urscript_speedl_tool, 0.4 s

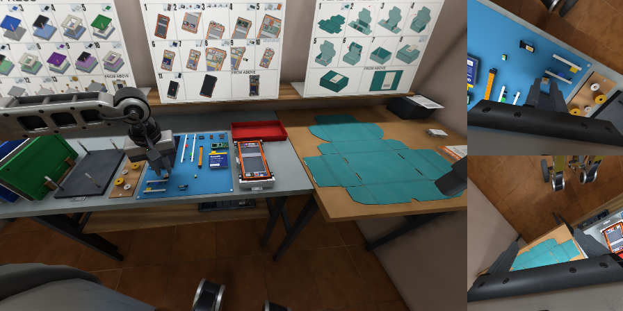R 317 161 98, 0 100 0, -97 0 26, 110. L -209 375 314, 0 100 0, -95 0 -31, 19. Base. Head 15 45. Camera 408, 0 71 71, 100 0 0

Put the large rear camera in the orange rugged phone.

speedl(in_tool([0.000, 0.000, 0.000, 0.00, 0.00, 0.00]), a=5) # right
rq_move(0) # right
speedl(in_tool([0.001, 0.001, 0.016, 0.00, 0.00, -0.03]), a=5) # left
rq_move(210) # left
set_base([0.000, 0.000, 0.000])
set_head([0.00, 0.00])
